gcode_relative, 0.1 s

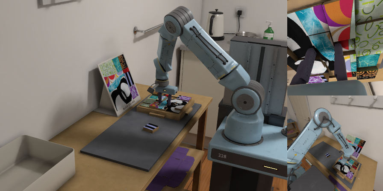R -132 -439 58, 0 0 -100, -1 -100 0, 38. Camera 1424 166 757, -85 -38 -37, -42 91 3

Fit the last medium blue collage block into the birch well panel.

G91 G1 X-0.3 Y-0.7 Z9.2
